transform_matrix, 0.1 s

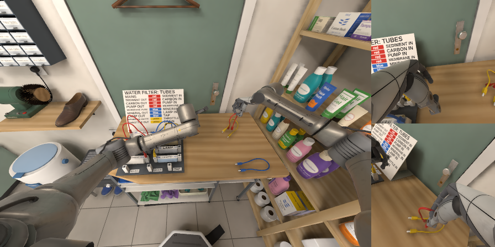R 763 -278 1042, -8 14 -99, 90 44 -1, 0, tips 19 44 122, 19 60 123, 7 49 68, -11 47 60. L 707 -33 1012, 15 -42 -90, -93 -36 1, 19, tips 16 -26 122, 18 -76 123, 7 -47 80, -11 -43 71. Base. Head 3 43. Camera 140 3 1534, 72 5 -69, 6 -100 0
right matrix: -0.437 0.896 -0.076 0.763 0.886 0.443 0.136 -0.278 0.155 -0.008 -0.988 1.042; gripper: 0.000; thumb: 0.019 0.044 0.122; index: 0.019 0.060 0.123; middle: 0.007 0.049 0.068; ring: -0.011 0.047 0.060
left matrix: 0.330 -0.932 0.147 0.707 -0.835 -0.361 -0.415 -0.033 0.440 0.015 -0.898 1.012; gripper: 0.019; thumb: 0.016 -0.026 0.122; index: 0.018 -0.076 0.123; middle: 0.007 -0.047 0.080; ring: -0.011 -0.043 0.071
base: 0.000 0.000 0.000
head: 0.061 0.754

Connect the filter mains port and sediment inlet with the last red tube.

right matrix: -0.451 0.885 -0.110 0.752 0.868 0.464 0.176 -0.255 0.207 -0.016 -0.978 1.084; thumb: 0.022 0.072 0.107; index: 0.025 0.035 0.106; middle: 0.007 0.048 0.068; ring: -0.011 0.046 0.061
left matrix: 0.331 -0.932 0.147 0.707 -0.835 -0.361 -0.414 -0.033 0.440 0.014 -0.898 1.012; index: 0.018 -0.075 0.123; ring: -0.011 -0.044 0.071
